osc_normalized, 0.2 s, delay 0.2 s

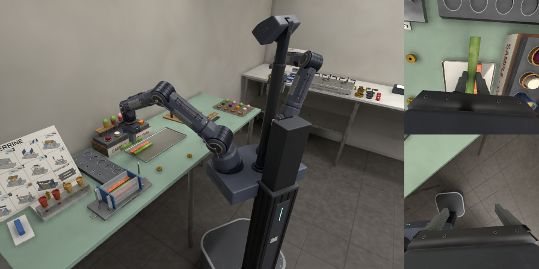R 386 -406 315, 0 0 -100, 0 -100 0, 110. L 480 536 111, 0 0 -100, 89 45 0, 20. Base. Camera -797 742 888, 77 -40 -50, -44 -90 3

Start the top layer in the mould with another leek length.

[0.000, 0.000, 0.000, 0.000, 0.000, 0.000, -1.00, -0.255, 0.101, 0.072, 0.000, 0.000, 0.000, 0.99, 0.000, 0.000, 0.000]
